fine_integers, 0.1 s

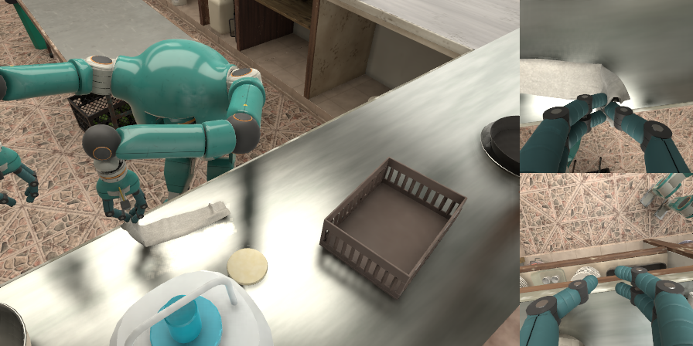R 573 -220 139, -1 0 -100, -64 77 0, 20, tips 0 -19 146, 12 18 146, -12 18 147. L 549 30 88, 0 -1 -100, 56 -83 1, 0, tips 0 7 146, 12 -6 147, -12 -7 145. Camera 1063 427 816, -69 -11 -71, -15 99 0
57271,-21972,13938,10670,-29461,4,2027,0,-1917,14568,1151,1816,14641,-1152,1823,14684,54866,3020,8799,29982,9124,-26,0,0,664,14554,1152,-646,14662,-1151,-680,14525

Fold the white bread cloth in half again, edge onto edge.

57292,-21988,13891,10669,-29460,9,2067,0,-1897,14563,1152,1826,14636,-1151,1833,14680,52750,6238,10499,30015,9136,-99,0,0,-58,14241,1151,1,14399,-1151,-385,14414
